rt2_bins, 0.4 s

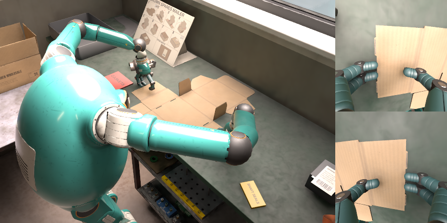R 488 -275 6, 0 23 -97, 2 -97 -23, 48, tips 0 -32 130, 12 33 130, -12 33 130. L 472 276 6, 1 -23 -97, 2 -97 23, 48, tips 0 32 130, 12 -33 130, -12 -33 130. Base. Camera -275 -849 982, 47 60 -64, 79 -62 0

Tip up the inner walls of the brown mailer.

0 128 127 140 138 128 127 164 128 128 128 128 127 129 128 126 129 128 128 140 119 129 129 186 128 128 128 128 129 129 128 130 128 128 128 128
